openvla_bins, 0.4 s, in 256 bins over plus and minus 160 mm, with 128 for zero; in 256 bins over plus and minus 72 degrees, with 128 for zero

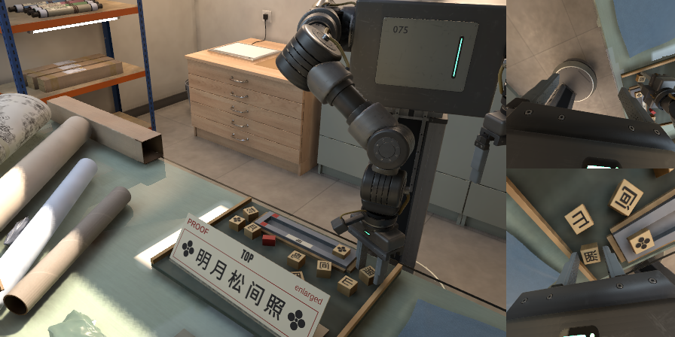R 245 215 948, 0 88 48, -49 -41 77, 44. L 484 7 878, 0 88 48, -96 14 -24, 110. Camera 678, 0 -88 -48

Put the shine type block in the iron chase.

128 128 128 128 128 128 46 128 128 128 128 128 128 255
